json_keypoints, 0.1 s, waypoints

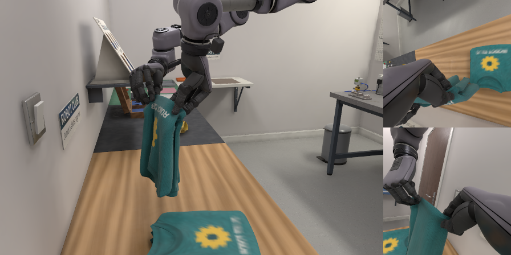R 658 20 331, 22 63 -74, 78 34 52, 3, tips 13 33 124, 21 50 126, 5 52 127, -11 47 122, -28 48 109. L 646 167 325, 58 -11 -81, 78 34 52, 2, tips 15 -33 125, 21 -51 126, 5 -50 126, -11 -49 123, -28 -49 110. Base. Camera 947 767 501, -46 -83 -31, -87 48 -1
{"right": {"points": [631.4, -55.8, 419.5, 648.9, 16.3, 324.5, 667.0, 24.1, 336.6], "thumb": [13.3, 33.3, 124.4], "index": [20.7, 50.4, 125.6], "middle": [5.0, 52.3, 126.9], "ring": [-10.8, 47.4, 122.2], "little": [-28.3, 48.1, 109.5]}, "left": {"points": [576.1, 180.0, 422.2, 654.7, 171.0, 331.3, 637.2, 163.4, 319.7], "thumb": [15.2, -33.4, 124.7], "index": [20.7, -51.0, 125.8], "middle": [5.0, -50.4, 126.1], "ring": [-10.9, -49.4, 123.0], "little": [-28.4, -48.8, 109.7]}, "base": [0.0, 0.0, 0.000]}

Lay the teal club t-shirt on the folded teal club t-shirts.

{"right": {"points": [631.2, -55.5, 419.9, 650.0, 17.1, 325.7, 665.6, 23.9, 336.2], "thumb": [18.9, 66.1, 110.0], "index": [18.7, 30.3, 116.6], "middle": [5.0, 40.8, 120.5], "ring": [-10.3, 46.8, 121.9], "little": [-28.7, 48.8, 109.4]}, "left": {"points": [576.2, 180.9, 422.1, 653.9, 171.7, 330.6, 638.3, 164.9, 320.2], "thumb": [18.6, -66.2, 110.1], "index": [18.7, -30.4, 116.3], "middle": [5.0, -40.2, 120.0], "ring": [-11.1, -46.4, 121.7], "little": [-28.4, -48.6, 109.6]}, "base": [5.5, 31.8, -0.034]}
